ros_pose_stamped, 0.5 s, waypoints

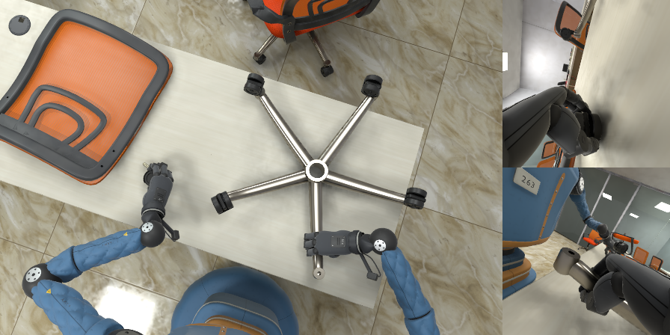R 455 -119 42, -28 29 -92, -14 93 34, 0, tips 17 43 120, 24 52 123, 6 48 122, -14 58 120. L 508 400 24, 23 57 -79, -97 17 -17, 46, tips 16 -15 124, 26 -74 125, 6 -80 125, -15 -71 121. Camera 458 68 1300, 14 5 -99, 32 -95 0
right_pose: {position: {x: 0.4549, y: -0.1194, z: 0.0420}, orientation: {x: 0.095, y: -0.974, z: -0.160, w: 0.128}}
right_gripper: {position: 0.0000}
right_thumb: {thumb_x: 0.0169, thumb_y: 0.0432, thumb_z: 0.1198}
right_index: {index_x: 0.0239, index_y: 0.0516, index_z: 0.1230}
right_middle: {middle_x: 0.0056, middle_y: 0.0480, middle_z: 0.1221}
right_ring: {ring_x: -0.0135, ring_y: 0.0576, ring_z: 0.1197}
left_pose: {position: {x: 0.5081, y: 0.4005, z: 0.0237}, orientation: {x: -0.630, y: 0.706, z: 0.141, w: 0.291}}
left_gripper: {position: 0.0457}
left_thumb: {thumb_x: 0.0157, thumb_y: -0.0150, thumb_z: 0.1236}
left_index: {index_x: 0.0260, index_y: -0.0742, index_z: 0.1250}
left_middle: {middle_x: 0.0056, middle_y: -0.0802, middle_z: 0.1245}
left_ring: {ring_x: -0.0148, ring_y: -0.0715, ring_z: 0.1214}

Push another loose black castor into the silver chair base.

right_pose: {position: {x: 0.4546, y: -0.1182, z: 0.0393}, orientation: {x: 0.096, y: -0.974, z: -0.159, w: 0.128}}
right_thumb: {thumb_x: 0.0209, thumb_y: 0.0649, thumb_z: 0.1100}
right_index: {index_x: 0.0219, index_y: 0.0324, index_z: 0.1142}
right_middle: {middle_x: 0.0056, middle_y: 0.0410, middle_z: 0.1191}
right_ring: {ring_x: -0.0135, ring_y: 0.0550, ring_z: 0.1188}
left_pose: {position: {x: 0.5066, y: 0.3951, z: 0.0624}, orientation: {x: -0.632, y: 0.709, z: 0.135, w: 0.283}}
left_gripper: {position: 0.0310}
left_thumb: {thumb_x: 0.0207, thumb_y: -0.0518, thumb_z: 0.1126}
left_index: {index_x: 0.0240, index_y: -0.0502, index_z: 0.1180}
left_middle: {middle_x: 0.0056, middle_y: -0.0662, middle_z: 0.1215}
left_ring: {ring_x: -0.0147, ring_y: -0.0651, ring_z: 0.1196}
